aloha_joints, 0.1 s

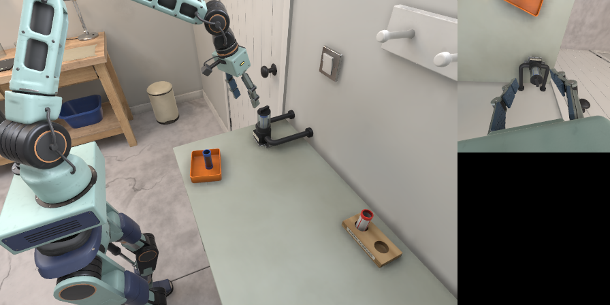R joints -48 34 -47 96 37 46 147, 601 138 236, 29 7 -95, -33 94 -3, 83. Torso joints 440. Base. Camera 304 -581 697, 21 71 -67, 93 -36 -8
[-0.833, 0.592, -0.823, 1.684, 0.640, 0.801, 2.572, 0.60, 0.440, 0.000, 0.000, 0.000]

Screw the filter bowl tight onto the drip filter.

done
